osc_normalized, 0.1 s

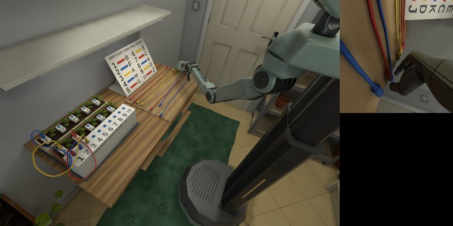R 650 -594 824, 0 -81 -59, 100 0 0, 14, tips 19 33 149, 21 80 150, 8 52 89, -13 48 80. Base. Camera 206 675 1613, 27 -64 -72, -88 -47 9

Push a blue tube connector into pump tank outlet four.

[-0.004, -0.002, -0.040, 0.000, 0.000, 0.000, 0.78, -0.001, 0.015, -0.002, 0.001, -0.008, 0.000, 0.000, 0.000, 0.000, 0.000, 0.000, 0.000, 0.000, 0.000, 0.000]
